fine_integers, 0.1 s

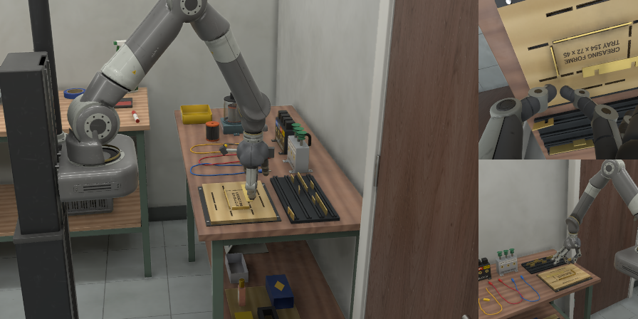R 522 139 64, 1 4 -100, 32 94 4, 4, tips 0 -15 175, 30 121 160, 0 13 177, -30 121 161. Base. Camera 113 -1625 911, 19 91 -38, 98 -20 1
52234,13876,6388,5162,30910,631,430,0,-1472,17486,3034,12099,15992,0,1289,17750,-3034,12072,16061,0,0,0

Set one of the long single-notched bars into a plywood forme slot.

55442,13535,6476,7696,30345,617,770,0,-1585,17509,3034,12323,15766,0,1450,17783,-3034,12472,15661,-16,0,-2
